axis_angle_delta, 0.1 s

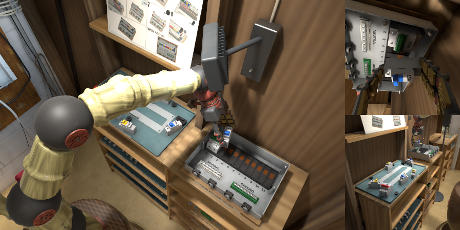R 598 -267 145, 12 -43 -89, 98 20 3, 75. Base. Camera 65 -386 919, 51 35 -79, 55 -84 -1

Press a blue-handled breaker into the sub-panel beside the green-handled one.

position: 0.6 -1.3 -1.7; rotation: 0.27 -0.01 -0.96 8.3; gripper: 6.5
base: 0.0 0.0 0.0
